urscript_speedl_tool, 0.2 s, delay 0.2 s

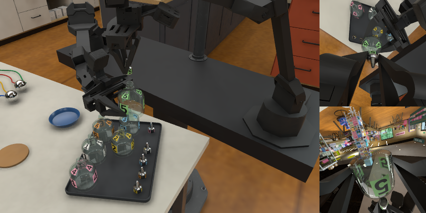R -68 376 521, 74 1 -67, 67 -1 74, 63. L -73 268 525, 0 100 1, 12 -1 99, 21. Camera 564, 0 59 81, 100 0 0

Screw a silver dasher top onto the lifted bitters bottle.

speedl(in_tool([0.000, 0.000, 0.000, 0.00, 0.00, 0.00]), a=5) # right
rq_move(35) # right
speedl(in_tool([-0.012, -0.009, 0.048, 0.01, 0.02, 0.01]), a=5) # left
rq_move(213) # left
